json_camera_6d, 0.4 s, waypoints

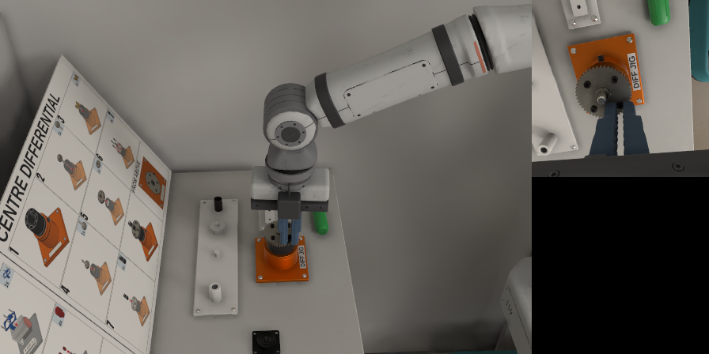R 37 90 989, 2 76 65, 100 3 -6, 5. Base. Camera 794, -2 -76 -65
{"arm": {"position": [0.037, 0.090, 0.989], "rotation": [0.063, -0.654, 0.754, 0.998, 0.027, -0.060], "gripper": 0.005}, "base": [0.000, 0.000, 0.000]}

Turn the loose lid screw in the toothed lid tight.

{"arm": {"position": [0.039, 0.089, 0.990], "rotation": [-0.410, -0.591, 0.695, 0.912, -0.282, 0.299], "gripper": 0.020}, "base": [0.000, 0.000, 0.000]}
